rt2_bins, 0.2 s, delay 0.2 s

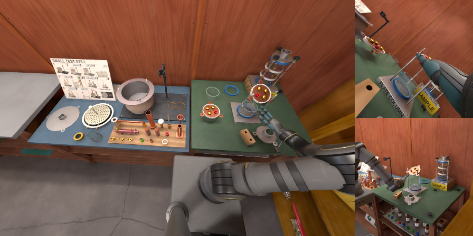R 365 -274 106, 57 22 -79, 73 30 61, 23, tips 47 87 63, 22 118 85, 4 129 86. Base. Camera 8 162 667, 54 3 -84, 6 -100 0

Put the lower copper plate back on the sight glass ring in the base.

0 128 128 128 128 128 128 180 128 128 128 128 128 128 128 128 128 128 128 128
